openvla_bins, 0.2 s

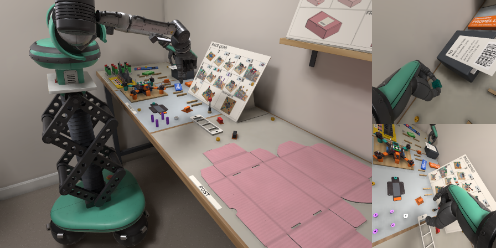R -12 -191 1017, 2 88 47, 22 -46 86, 32, tips 15 14 124, 15 79 126, 6 43 74, -10 40 66, -22 39 60. L -74 -415 1710, 1 89 47, -100 5 -6, 10, tips 15 -27 124, 15 -62 126, 7 -44 64, -10 -41 57, -22 -41 52. Base. Camera 494, -1 -88 -47

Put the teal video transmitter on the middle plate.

128 128 128 128 128 128 86 128 128 128 128 128 128 128 128 128 128 128 128 128 128 128 128 104 115 128 128 128 0 128 128 128 128 128 128 128 127 128 128 127 127 128 127 128 128 128 128
